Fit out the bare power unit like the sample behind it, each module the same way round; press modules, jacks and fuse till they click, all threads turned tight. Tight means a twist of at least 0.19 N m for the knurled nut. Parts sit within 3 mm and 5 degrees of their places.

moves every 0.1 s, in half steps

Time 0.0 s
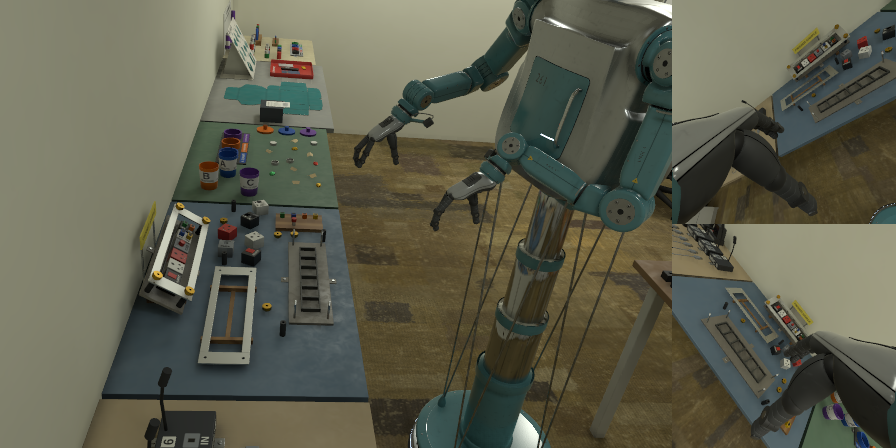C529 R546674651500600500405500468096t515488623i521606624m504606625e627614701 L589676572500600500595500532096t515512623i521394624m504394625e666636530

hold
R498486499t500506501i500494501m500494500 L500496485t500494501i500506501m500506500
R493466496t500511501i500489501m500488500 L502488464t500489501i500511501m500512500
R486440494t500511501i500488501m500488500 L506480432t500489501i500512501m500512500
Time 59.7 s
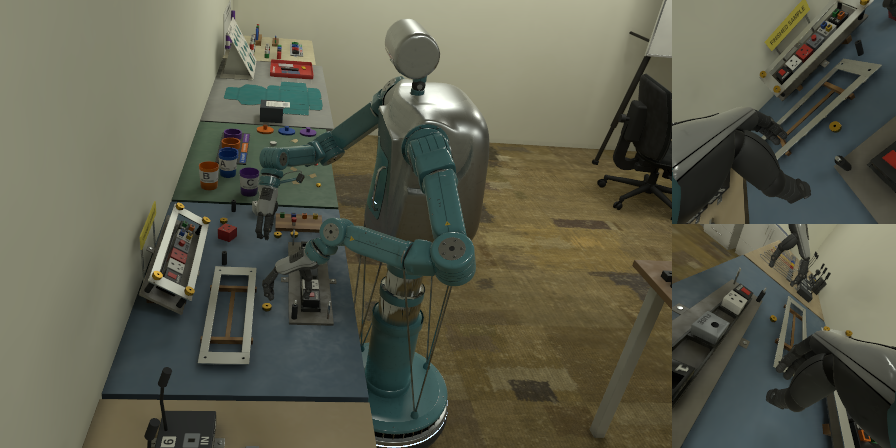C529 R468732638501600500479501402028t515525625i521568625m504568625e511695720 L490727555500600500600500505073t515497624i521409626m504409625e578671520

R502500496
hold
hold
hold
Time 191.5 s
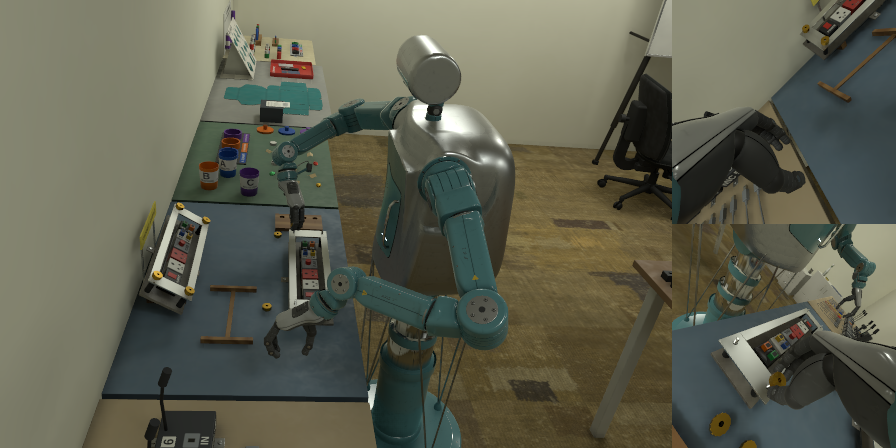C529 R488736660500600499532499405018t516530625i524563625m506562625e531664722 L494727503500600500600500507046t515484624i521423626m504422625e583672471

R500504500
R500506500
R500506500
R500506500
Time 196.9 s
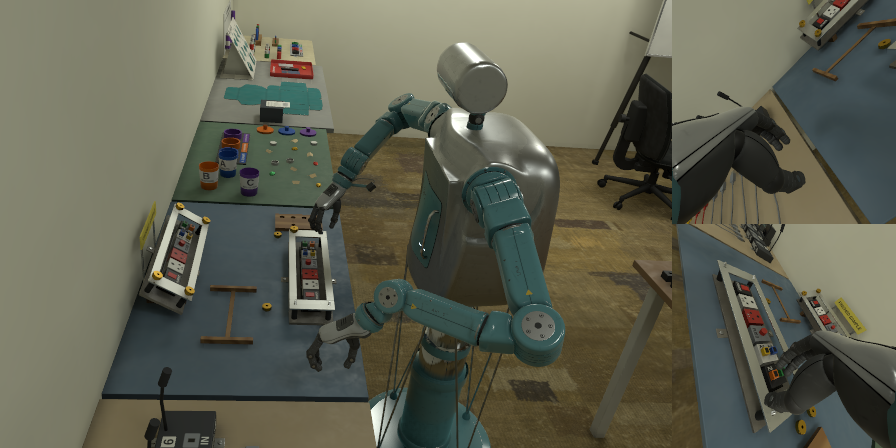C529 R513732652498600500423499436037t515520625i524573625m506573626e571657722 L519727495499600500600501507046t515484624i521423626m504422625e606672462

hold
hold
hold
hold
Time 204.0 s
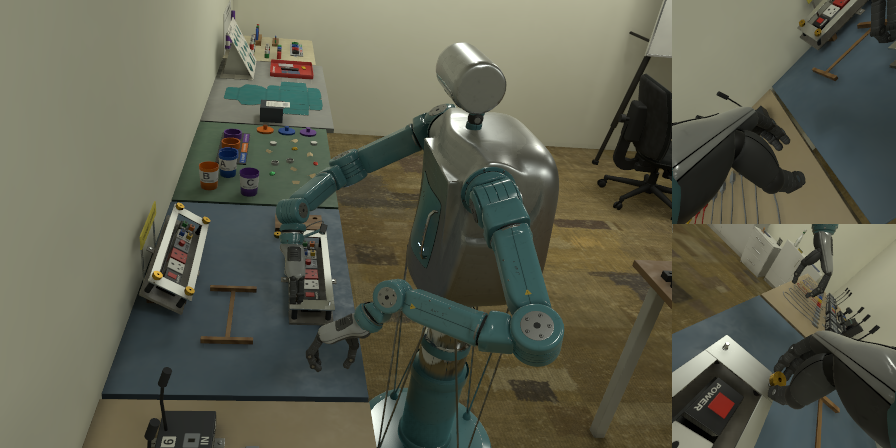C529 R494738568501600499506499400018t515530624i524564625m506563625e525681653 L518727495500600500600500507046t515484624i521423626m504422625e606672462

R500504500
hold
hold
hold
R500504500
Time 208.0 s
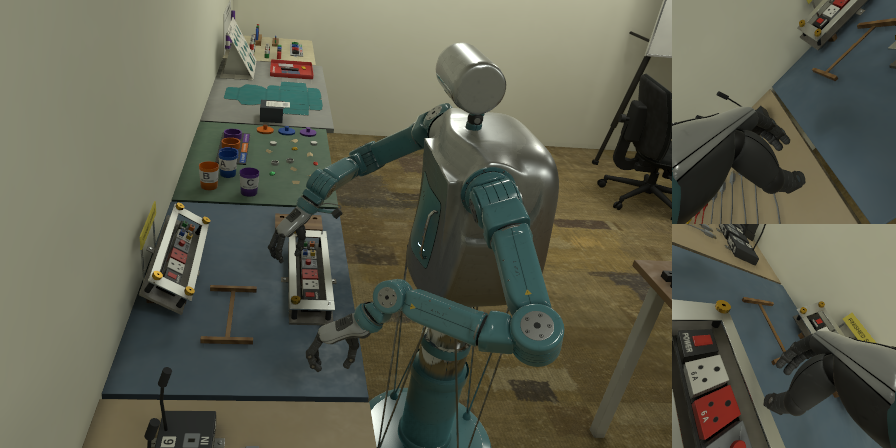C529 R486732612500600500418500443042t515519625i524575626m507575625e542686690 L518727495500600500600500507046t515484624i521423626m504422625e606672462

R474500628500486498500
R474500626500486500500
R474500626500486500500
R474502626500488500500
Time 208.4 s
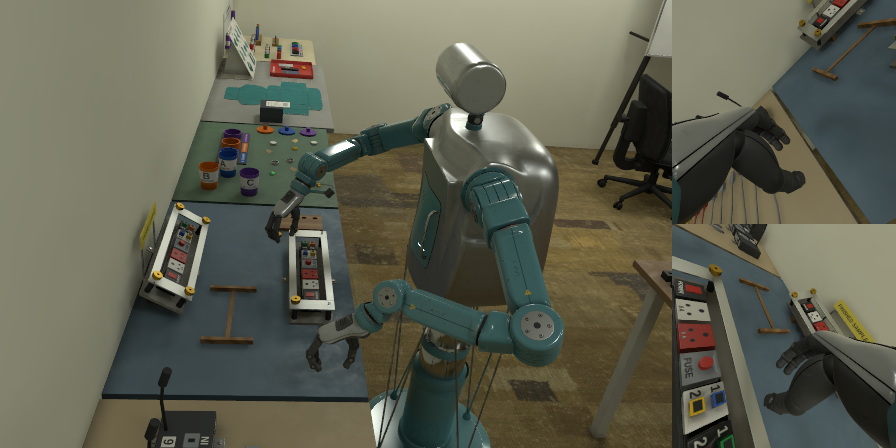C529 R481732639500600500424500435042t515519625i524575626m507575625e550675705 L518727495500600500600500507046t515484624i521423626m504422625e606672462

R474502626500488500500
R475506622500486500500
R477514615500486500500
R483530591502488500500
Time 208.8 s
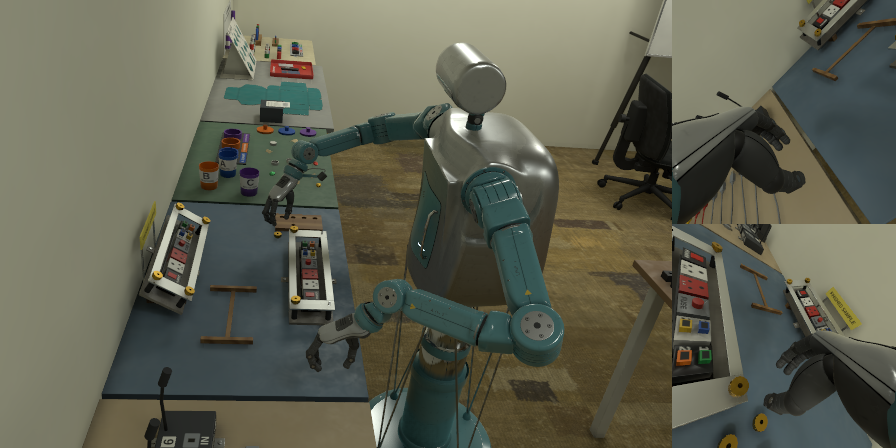C529 R476733665500600499430500428042t515519625i524575626m507575625e554669711 L518727495500600500600500507046t515484624i521423626m504422625e606672462

R489544563502490500500
R494546532
R497538510500496500500
R500522500
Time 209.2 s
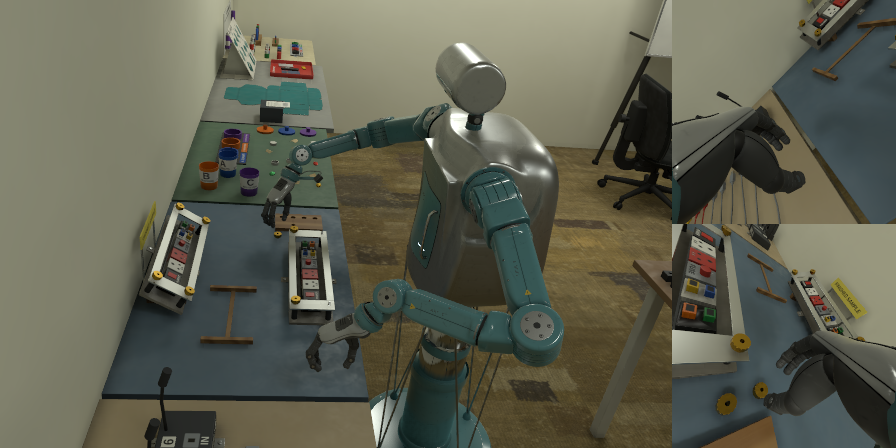C529 R474742673500600500434500425042t515519625i524575626m507575625e554673709 L517727495500600500600500507046t515484624i521423626m504422625e606672462

hold
hold
hold
R500514500t500507500i499493500m500495500
R500530500
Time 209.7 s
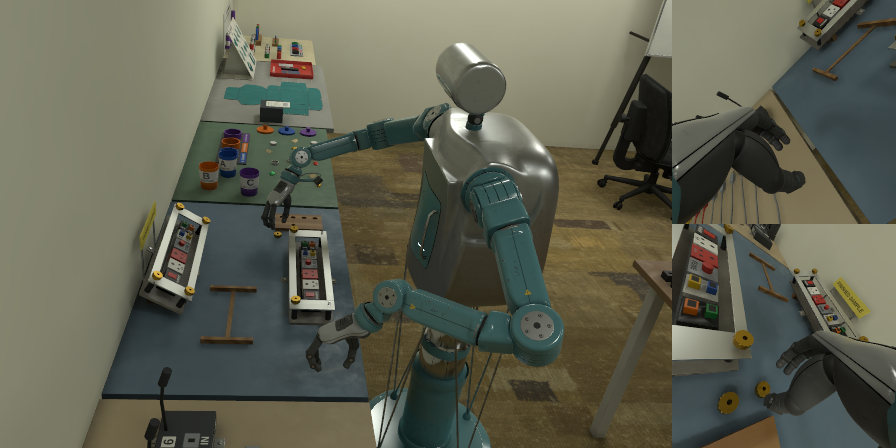C529 R474744674500600500434500425040t515520625i524574626m507574625e554674709 L518727495500600500600500507046t515484624i521423626m504422625e606672462

R502540500i500493500m500495500
R502542500t500505500i500493500m500495500e495512488
R502536500t500505500i500493500m500495500
R500524500502500500500i500493499m500495500
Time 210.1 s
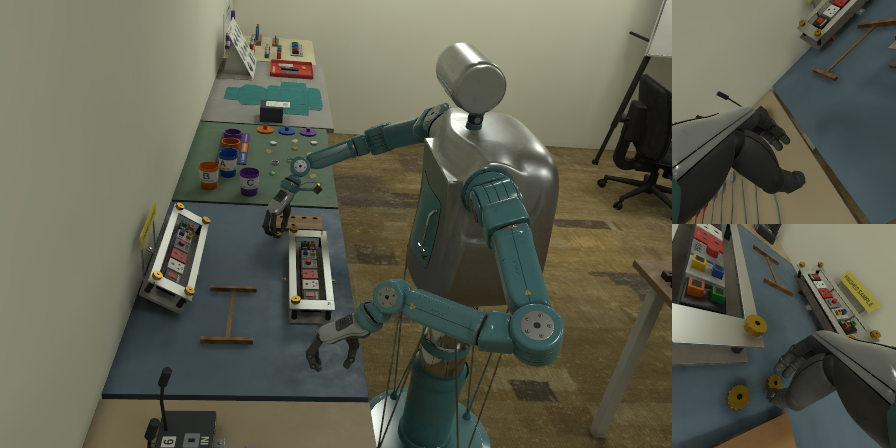C529 R474752674500600500434500425024t515527625i524564626m507567625e552677706 L518727495500600500600500507046t515484624i521423626m504422625e606672462

R500514500t500499500i500493499m500495500
Rt500499500i500499500m500495500
Rm500495500
Rt500502500i500499500m500499500
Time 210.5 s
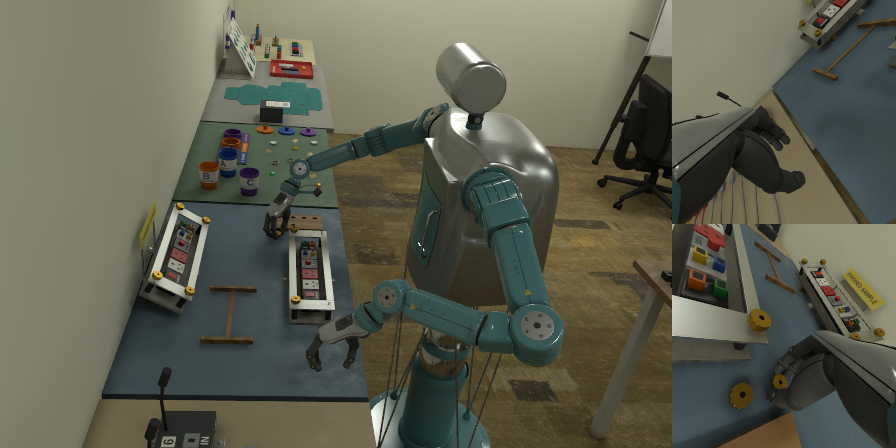C529 R474754674500600501434501425021t515526625i524561626m507562626e552678705 L518727495500600500600500507046t515484624i521423626m504422625e606672462

Rt501507498i499496499m500499499
Rt501509498m500499499
Rt500507498
Rt500507499i500496499m500497499
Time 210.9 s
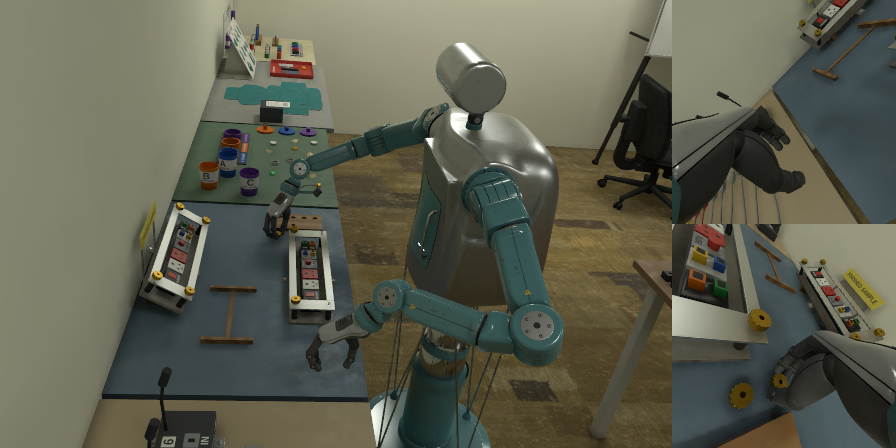C529 R474754674500600501434501425019t515528624i524561626m507563625e552678705 L517727495500600500600500507046t515484624i521423626m504422625e606672462

Rt500508498
Rm500496498
hold
R500490500t501508498i499495498
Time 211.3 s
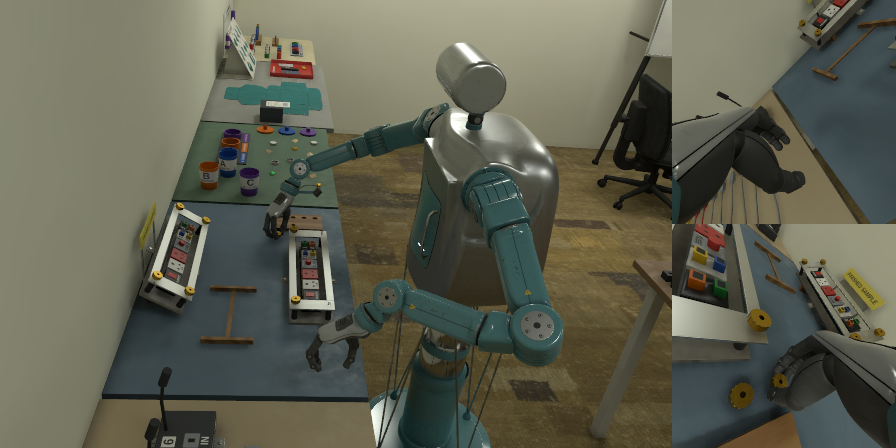C529 R474754674500600501434501425019t515528624i524560626m507563625e552678705 L518727495500600500600500507046t515484624i521423626m504422625e606672462

R500472500500496500500
R506444498500484500500
R519416493500466500500t501509498
R543408485500452500500t501510498
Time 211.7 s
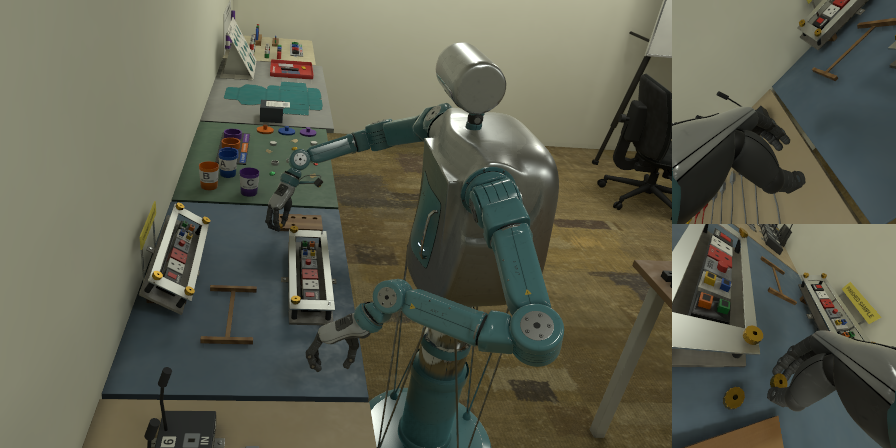C529 R476743673500600501444501417018t515528624i524560625m507562625e553673709 L517727495500600500600500507046t515484624i521423626m504422625e606672462

R576422474500444500500t501511498m499495499
R603448466500442498500i499495498
R615476461500442498500
R611496462498446498500
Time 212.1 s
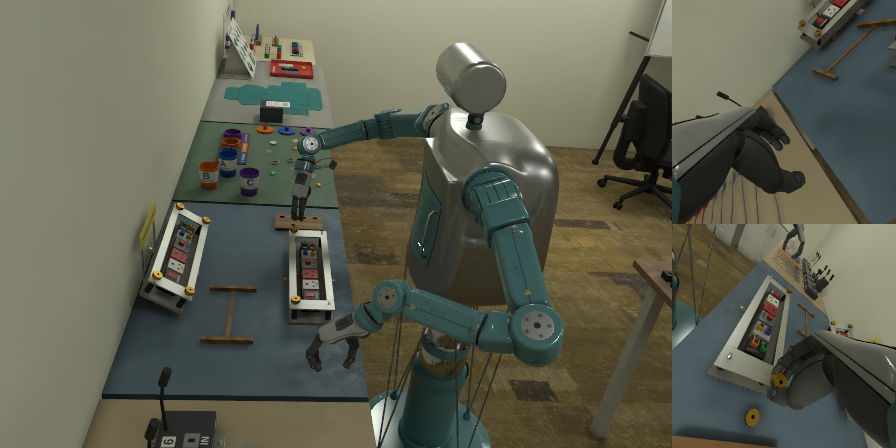C529 R495731666499600501481501402018t515528625i524560625m506562625e560666716 L518727495500600500600500507046t515484624i521423626m504422625e606672462

R597508467498454498500
R570516477498466498500
R539526487500482498500
R514524495500492498500
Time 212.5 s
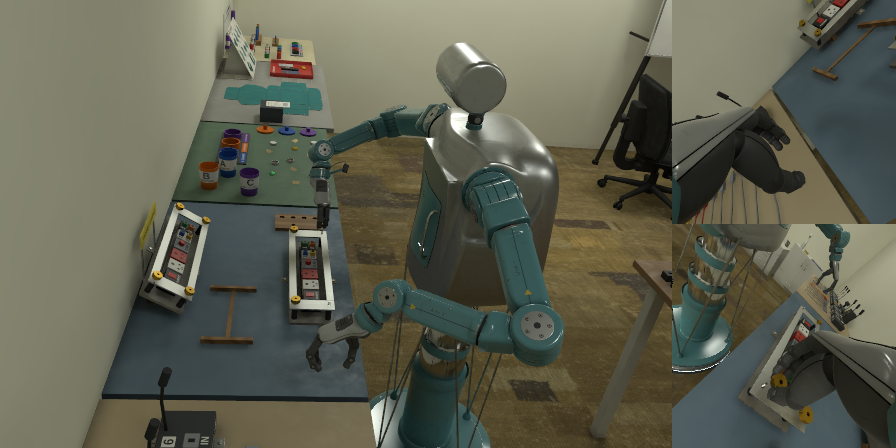C529 R510734661500600501505501400018t515528625i524560625m506562625e564665718 L518727495500600500600500507046t515484624i521423626m504422625e606672462

R504514498
hold
hold
hold
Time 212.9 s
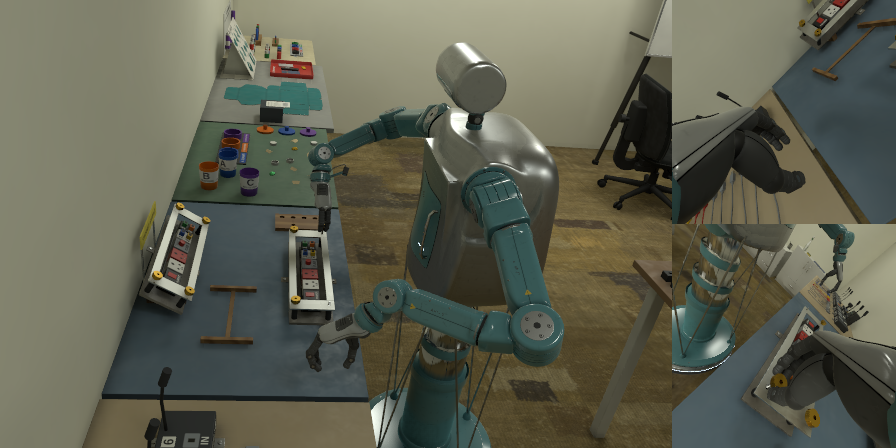C529 R510736661500600501507501400018t515528625i524560625m506562625e564666717 L518727495500600500600500507046t515484624i521423626m504422625e606672462

R502500500500500502500
R504502500
R506504502500500502500
R504504502
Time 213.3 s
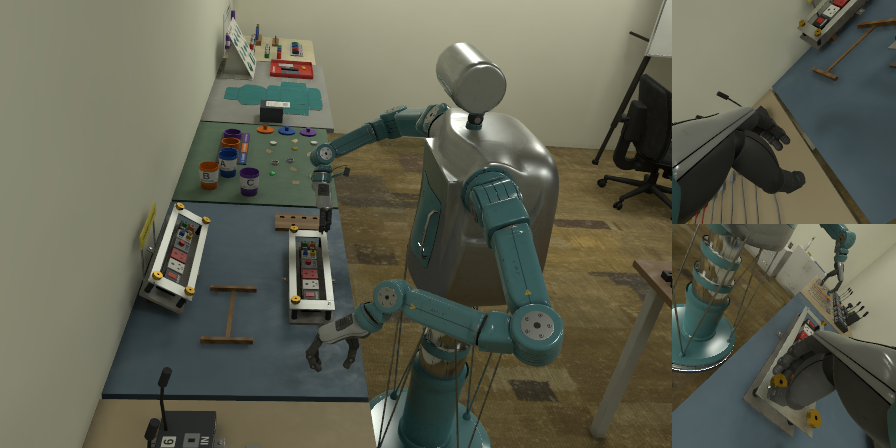C529 R511737661499600501507501400018t515528625i524560625m506562625e565666718 L518727495500600500600500507046t515484624i521423626m504422625e606672462

R502506500
R500506500
R500508500e496496500
R500506500
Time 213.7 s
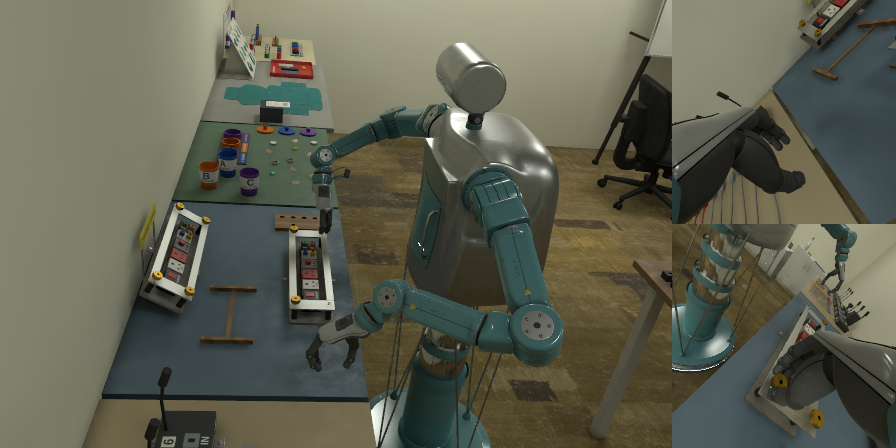C529 R511738661499600501507501400018t515528625i524560625m506562625e564666717 L518727495500600500600500507046t515484624i521423626m504422625e606672462

hold
hold
hold
R500504500
R500508500
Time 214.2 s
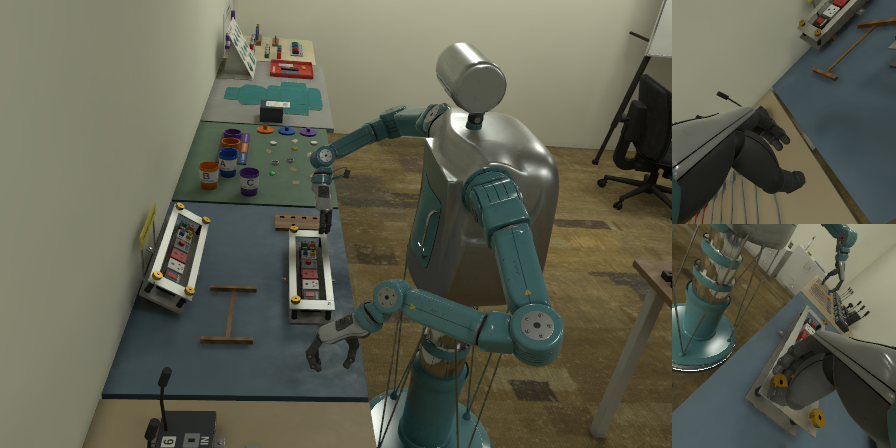C529 R511738661499600501507501400018t515528625i524560625m506562625e564665717 L518727495500600500600500507046t515484624i521423626m504422625e606672462

R500508500
R500504500500504500500i498495499m500495497
R500502500500526500500
R500502500500552500500
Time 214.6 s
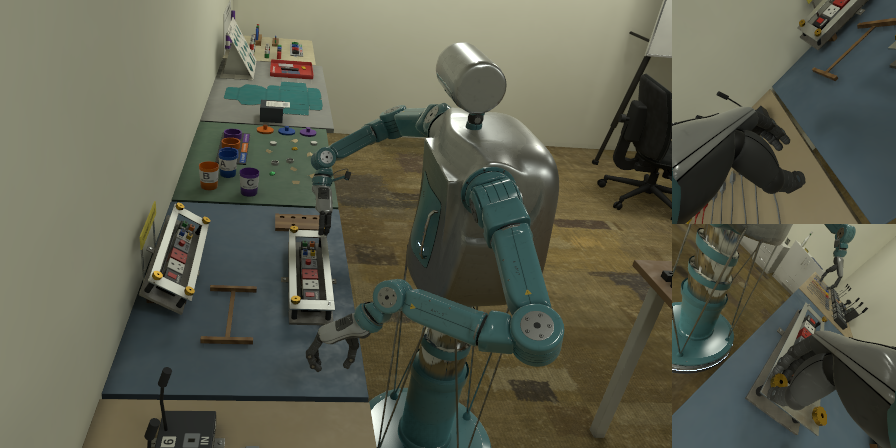C529 R511739661499600501499501400018t515528625i524560625m506562625e565665718 L517727495500600500600500507046t515484624i521423626m504422625e606672462

R498502500500568500500
R498502500502574500500
R498502500502574500500
R498502500500570502500
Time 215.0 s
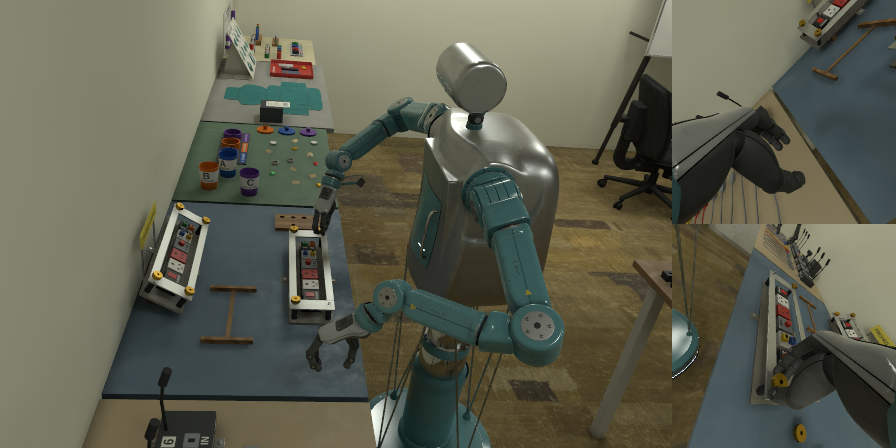C529 R511739661500600502451502413018t514529625i524560625m506562625e571659721 L518727495500600500600500507046t515484624i521423626m504422625e606672462

R500502500498566502500e524500506
R500502500498566500500
R498502500500566500500e524528498
R496502502500558500500
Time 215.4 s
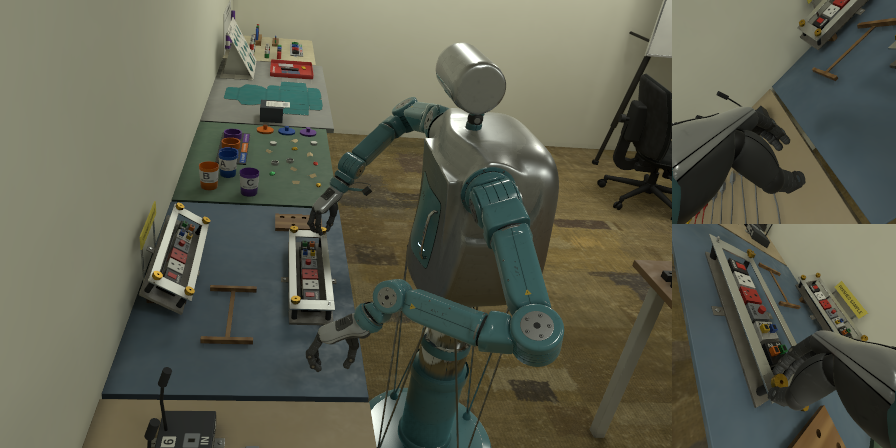C529 R511739661500600502417501445018t514528625i523560625m506563625e576661722 L517727495500600500600500507046t515484624i521423626m504422625e606672462

R498502502500534502500
hold
hold
hold
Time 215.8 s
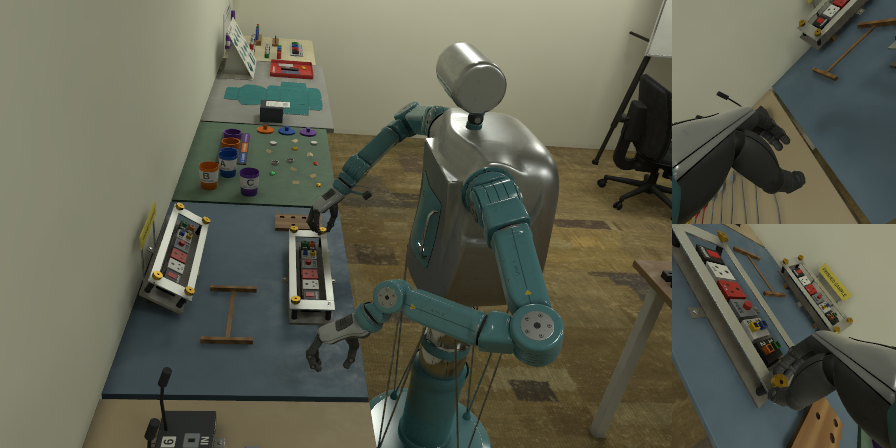C529 R511739661500600501410500457018t514528625i524560625m506563625e577663721 L518727495500600500600500507046t515484624i521423626m504422625e606672462

R498500502t501506498i500497499m500497499
Rt500501500i500499500m500499500
Rt500499500i500501500m500501500
R500498500t500499500i499502500m500502500
R500496500t500498500i500502500m500503500
R500494500t500498500i500503500m500503500
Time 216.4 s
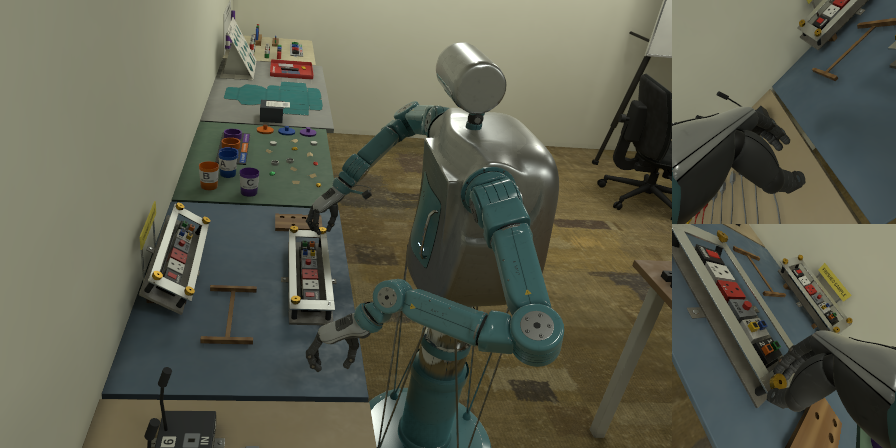C529 R510739661500600502409500458023t514526625i524562626m506565625e577663722 L517727495500600500600500507046t515484624i521423626m504422625e606672462

R500486500t500494500i500510500m500507500
R500480500t501492500i500513500m500510501
R500474500t501494500i500510500
R496474502
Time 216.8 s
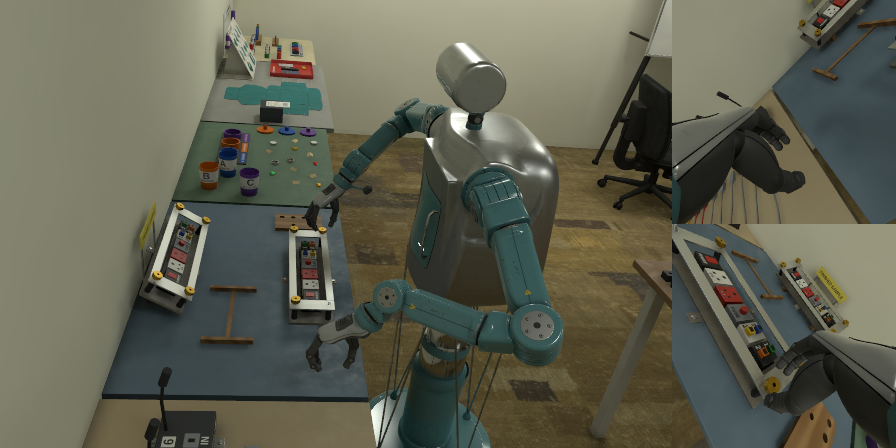C529 R510734661500600501409500457041t515519625i524575626m506575626e577660722 L518727495500600500600500507046t515484624i521423626m504422625e606672462

R475480516500504498500m500501500
R447488534500506498500
R420498552498510500500
R407508561498512502500
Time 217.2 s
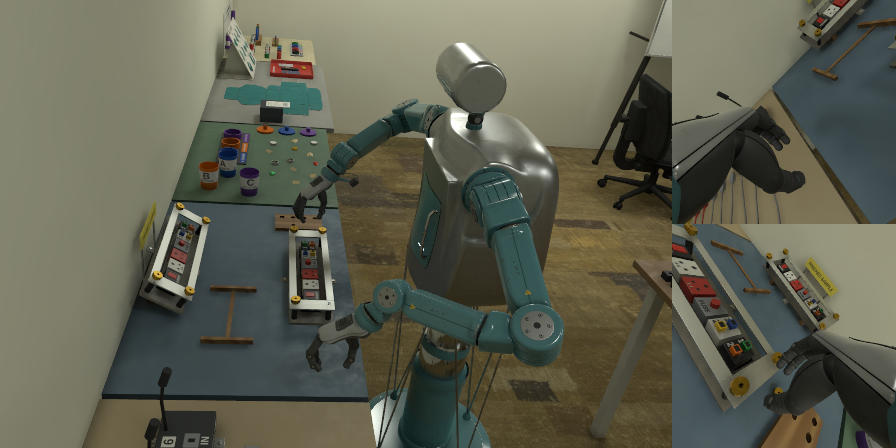C529 R498733669500600501407501462042t515518625i524575626m506575626e574661722 L518727495500600500600500507046t515484624i521423626m504422625e606672462

R420528552498510502500
R441546538498508500500
R468548520500506500500
R489540507
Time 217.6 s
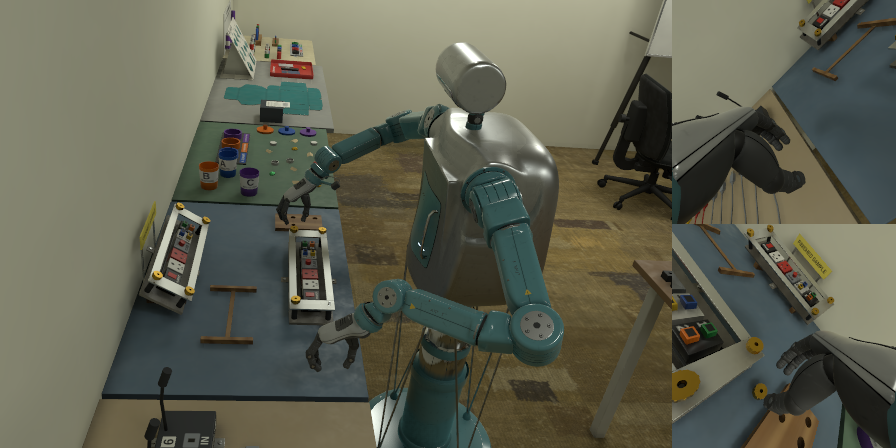C529 R488741676501600500406501467042t515518625i524575626m506575626e570669718 L517727495500600500600500507046t515484624i521423626m504422625e606672462

R500524500
hold
hold
hold
R502514500t500507500i500494500m500494500
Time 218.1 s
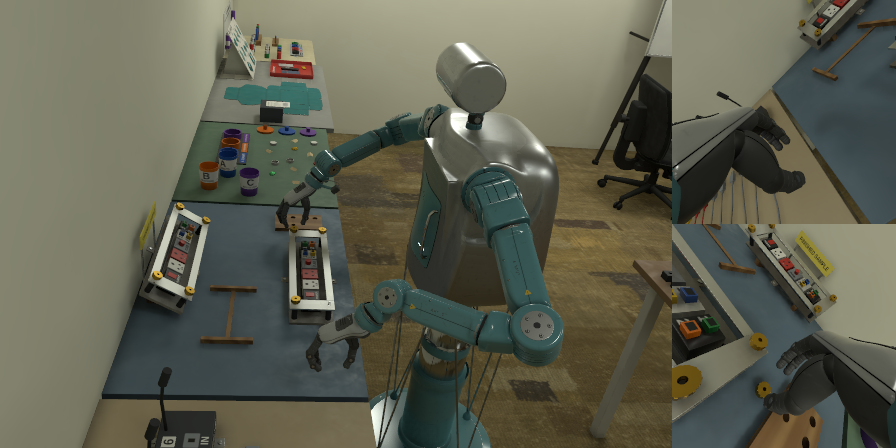C529 R488743676500600500405500467042t515518625i524575626m506575626e570671717 L518727495500600500600500507046t515484624i521423626m504422625e606672462

R502528500
R502540502i500494500m500494500
R500540502t500506500i500494500m500494500
R502536500500502500500t500505500i500494500m500494500
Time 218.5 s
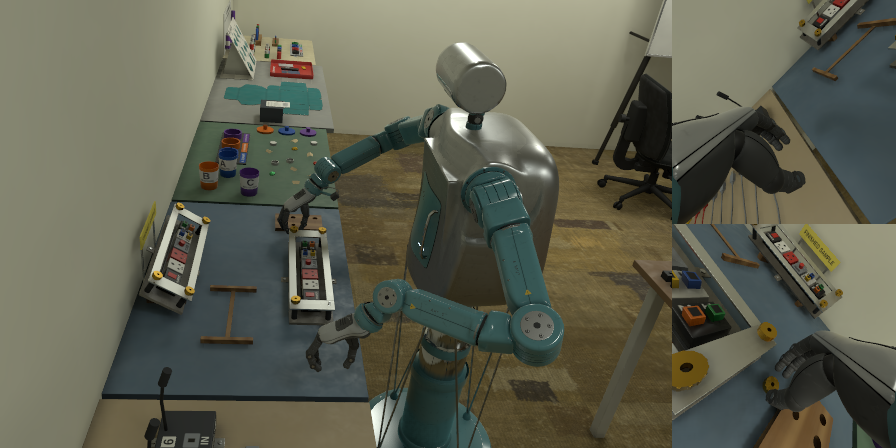C529 R488750676500600500405500467028t515525625i524568626m506568626e570674715 L517727495500600500600500507046t515484624i521423626m504422625e606672462

R500524498t500505500i500494500m500494500
R500512500t500500499i500494500m500494500
Ri500494500m500497500
Rt500505499i500498499m500498499
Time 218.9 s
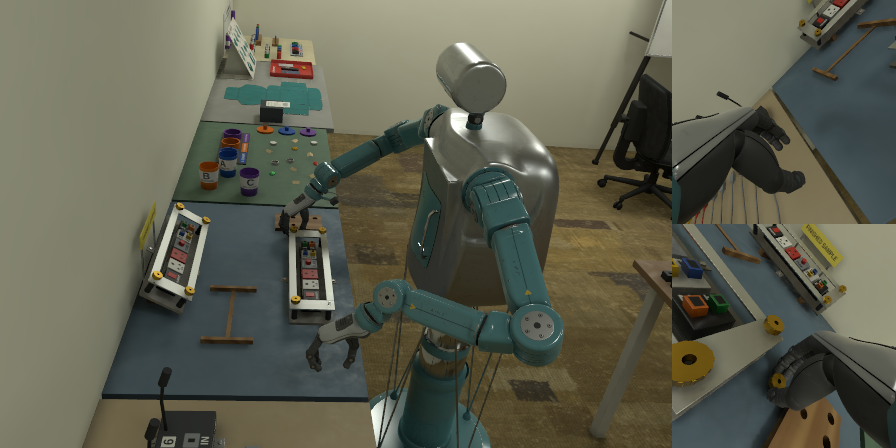C529 R488753676500600500405500468020t515527624i524562626m506562626e570676714 L518727495500600500600500507046t515484624i521423626m504422625e606672462

Rt501511498i499498498m500498498
R500502500t502515497i499497498m500497498
Rt501513497m500496498
Rt501511497i499494498m500495498
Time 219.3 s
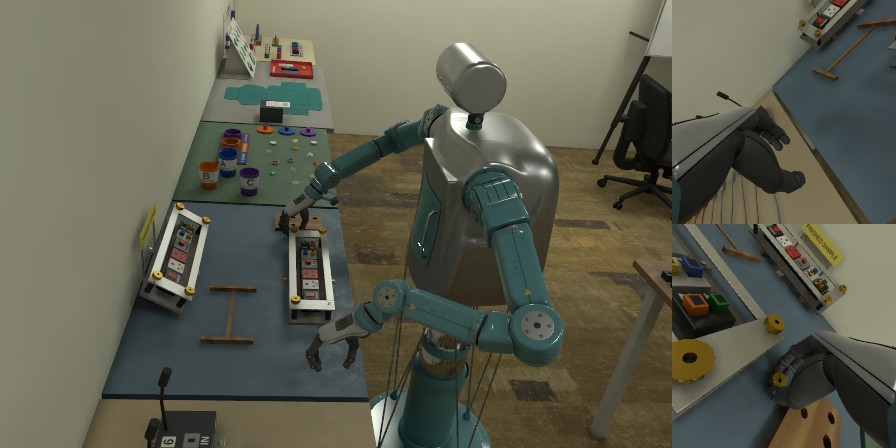C529 R488753676500600500405500468018t515530624i524563625m506563625e570676714 L518727495500600500600500507046t515484624i521423626m504422625e606672462

hold
hold
R500480500500496500500
R500456496500488500500
R503426486500470502500
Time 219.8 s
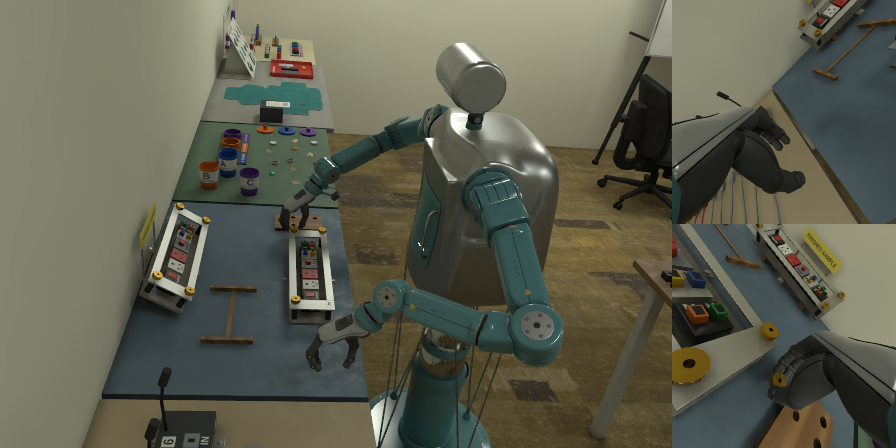C529 R488748676500600500407500462018t515530624i524563625m506563625e570674716 L517727495500600500600500507046t515484624i521423626m504422625e606672462

R508408469500454500500
R517414435500442500500
R528436402500436498500
R533464378498432500500
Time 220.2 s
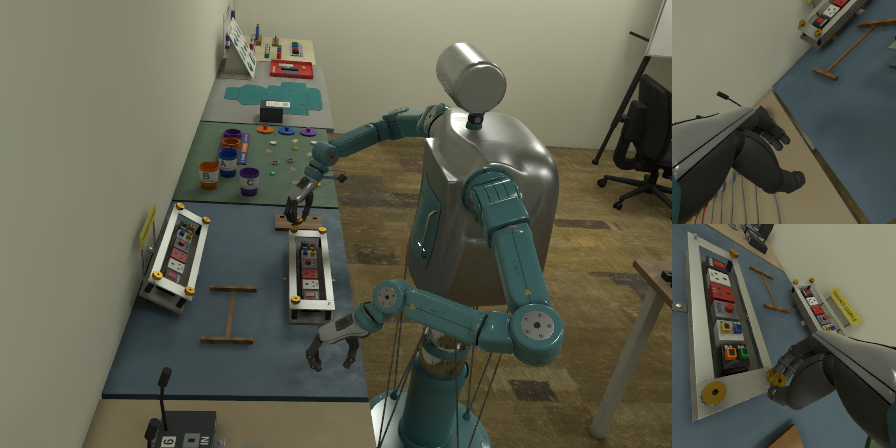C529 R492732660500600501431500428018t515530624i524563625m506563625e566667718 L518727495500600500600500507046t515484624i521423626m504422625e606672462

R536486370498432500500
R536498368500432500500
R534500368500434500500e436546441
R534500368500434498500
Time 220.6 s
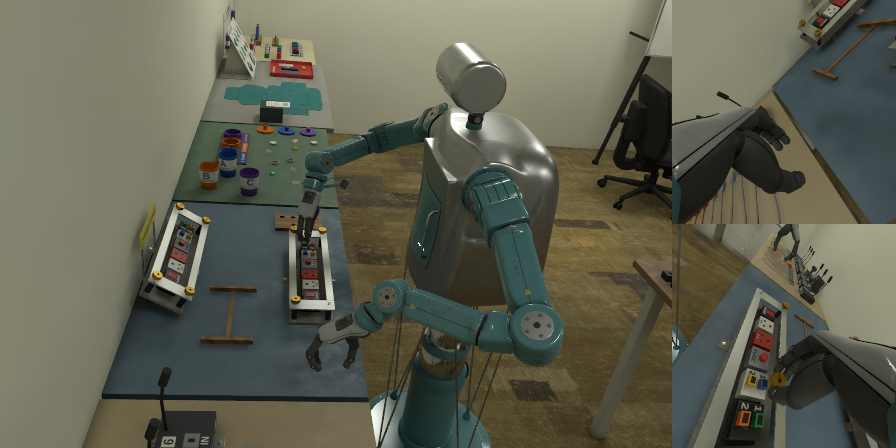C529 R499731633499600500473500404018t515530624i524563625m506563625e556676708 L518727495500600500600500507046t515484624i521423626m504422625e606672462

R536500370500434498500
R536500370498434500500
R536500368498434500500
R536500368500434500500
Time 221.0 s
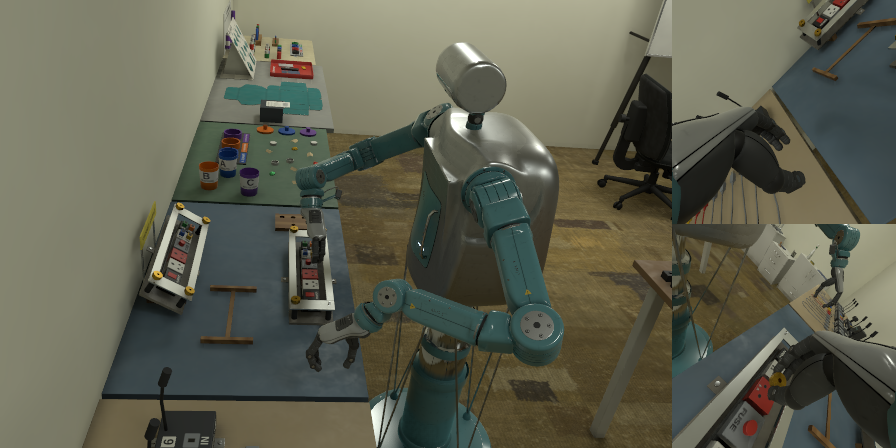C529 R507732605500600500521500402018t515530624i524563625m506563625e541684689 L518727495500600500600500507046t515484624i521423626m504422625e606672462

R536498370500436500500
R536498372500436500500
R536500376500438500500
R530504392500446500500
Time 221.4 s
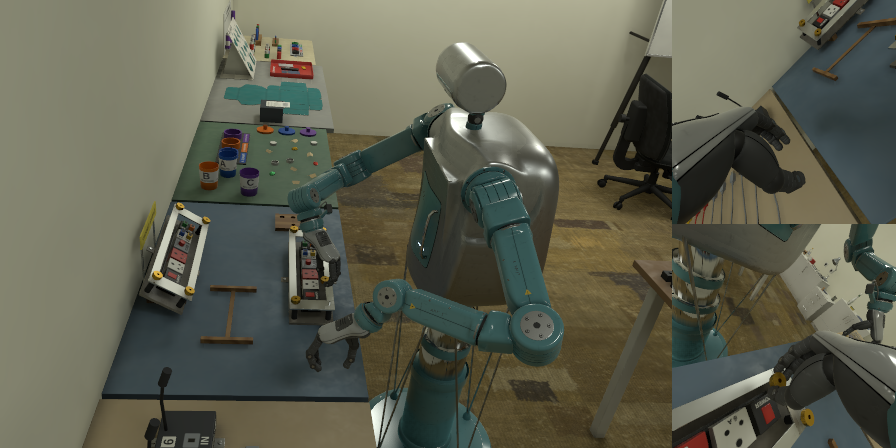C529 R514732579500600501562500422018t515530624i524563625m506563625e529685662 L517727495500600500600500507046t515484624i521423626m504422625e606672462

R525508414498456500500
R516518445498472500500
R508524473500486500500
R503518492
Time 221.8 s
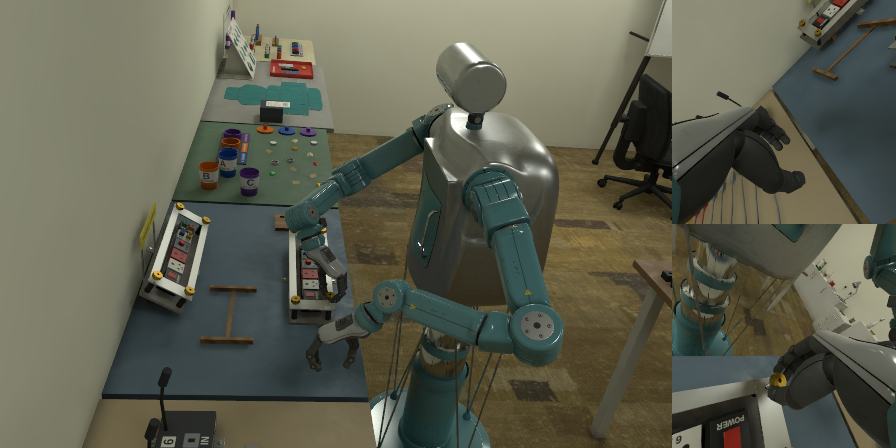C529 R517736569500600501575500434018t515530624i524563625m506563625e527684645 L518727495500600500600500507046t515484624i521423626m504422625e606672462

hold
hold
hold
R498502500498500502500
R500502502
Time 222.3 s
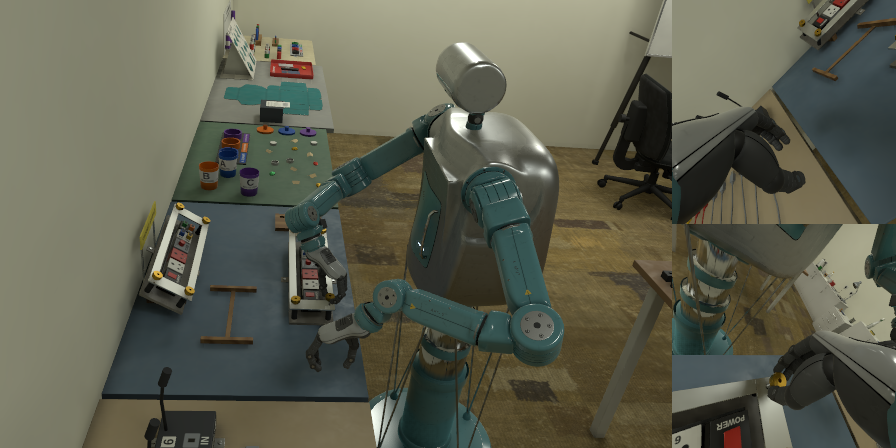C529 R517736569500600500575500434018t515530624i524563625m506563625e528685645 L517727495500600500600500507046t515484624i521423626m504422625e606672462

R500502502
R500504502
R500506500
R500506500
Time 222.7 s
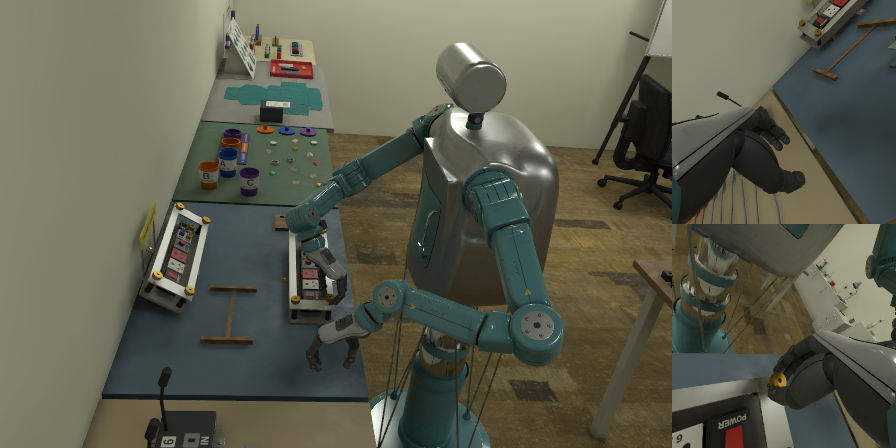C529 R517737569499600499575500434018t515530624i524563625m506563625e528685645 L518727495500600500600500507046t515484624i521423626m504422625e606672462

R500506500
R500506500
R500504500
hold
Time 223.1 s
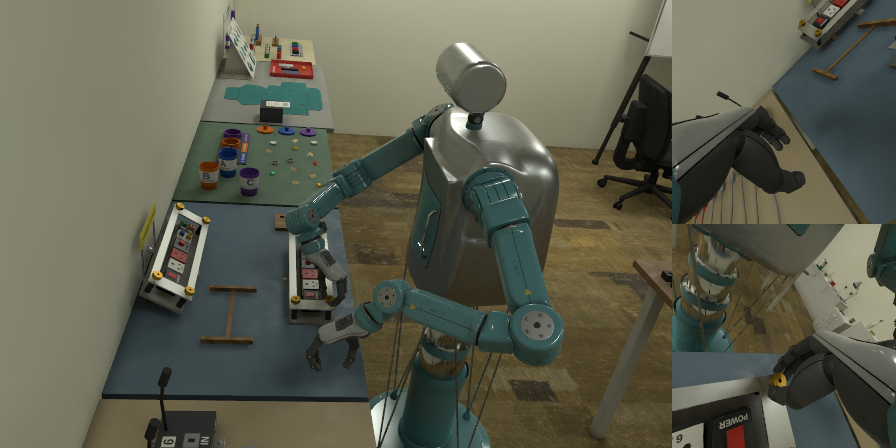C529 R516738569499600499575500434018t515530624i524563625m506563625e528686645 L518727495500600500600500507046t515484624i521423626m504422625e606672462

hold
R500504500
R500508500
hold
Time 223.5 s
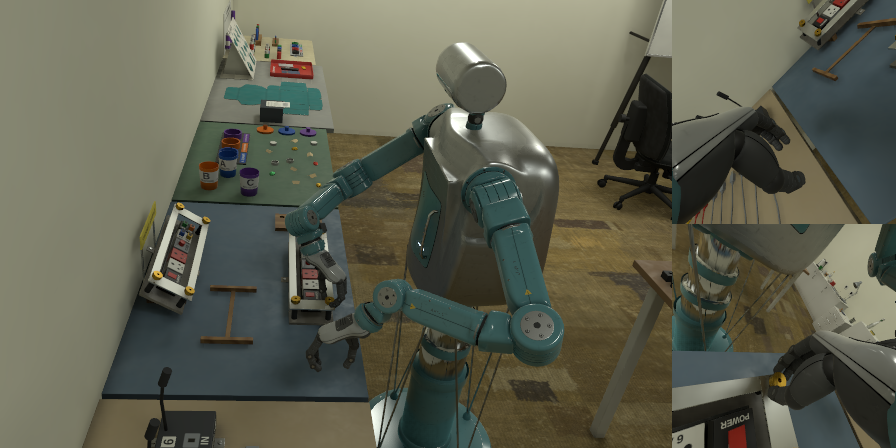C529 R517739569500600500575500434018t515530624i524563625m506563625e528686645 L518727495500600500600500507046t515484624i521423626m504422625e606672462

R500502500500504500500
R500502500500526500500e502506526
R500502500500554500500
R498502500500578500500
